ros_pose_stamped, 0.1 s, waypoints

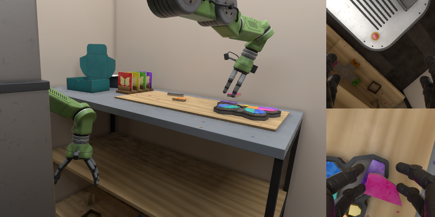R 652 -244 937, -7 33 -94, 96 26 2, 46, tips 18 -31 147, 18 31 146, -18 33 147, -18 -33 147. L 175 151 585, -14 0 -99, -70 71 10, 126, tips 18 74 147, 18 -74 147, -18 -74 147, -18 74 147. Base. Camera -280 -544 1058, 80 55 -22, 57 -82 5
right_pose: {position: {x: 0.6520, y: -0.2439, z: 0.9372}, orientation: {x: -0.596, y: -0.784, z: -0.113, w: 0.132}}
right_gripper: {position: 0.0462}
right_thumb: {thumb_x: 0.0184, thumb_y: -0.0313, thumb_z: 0.1467}
right_index: {index_x: 0.0184, index_y: 0.0309, index_z: 0.1464}
right_middle: {middle_x: -0.0184, middle_y: 0.0329, middle_z: 0.1466}
right_ring: {ring_x: -0.0184, ring_y: -0.0326, ring_z: 0.1467}
left_pose: {position: {x: 0.1755, y: 0.1515, z: 0.5851}, orientation: {x: 0.382, y: -0.922, z: -0.027, w: 0.065}}
left_gripper: {position: 0.1261}
left_thumb: {thumb_x: 0.0184, thumb_y: 0.0740, thumb_z: 0.1466}
left_index: {index_x: 0.0184, index_y: -0.0740, index_z: 0.1466}
left_middle: {middle_x: -0.0184, middle_y: -0.0740, middle_z: 0.1466}
left_ring: {ring_x: -0.0184, ring_y: 0.0740, ring_z: 0.1466}
base: {forward: 0.0000, left: 0.0000, turn_left: 0.000}

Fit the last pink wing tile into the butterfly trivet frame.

right_pose: {position: {x: 0.6195, y: -0.2466, z: 0.9378}, orientation: {x: -0.333, y: -0.927, z: -0.069, w: 0.160}}
right_gripper: {position: 0.0465}
right_thumb: {thumb_x: 0.0184, thumb_y: -0.0317, thumb_z: 0.1469}
right_index: {index_x: 0.0184, index_y: 0.0312, index_z: 0.1464}
right_middle: {middle_x: -0.0184, middle_y: 0.0198, middle_z: 0.1446}
right_ring: {ring_x: -0.0184, ring_y: -0.0206, ring_z: 0.1447}
left_pose: {position: {x: 0.1754, y: 0.1522, z: 0.5849}, orientation: {x: 0.382, y: -0.922, z: -0.028, w: 0.064}}
left_index: {index_x: 0.0184, index_y: -0.0741, index_z: 0.1465}
left_middle: {middle_x: -0.0184, middle_y: -0.0741, middle_z: 0.1465}
left_ring: {ring_x: -0.0184, ring_y: 0.0741, ring_z: 0.1465}
base: {forward: 0.0000, left: 0.0003, turn_left: 0.000}
